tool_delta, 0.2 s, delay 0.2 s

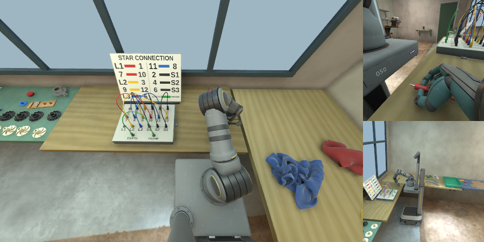R 196 656 277, 2 72 -70, -100 0 -2, 2, tips 15 26 90, 17 45 92, 6 37 57. Base. Head 0 57. Camera 663, 0 84 54, 100 0 0

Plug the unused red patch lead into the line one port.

R503500497500500500498t500502498i500494496m500500496 E499500
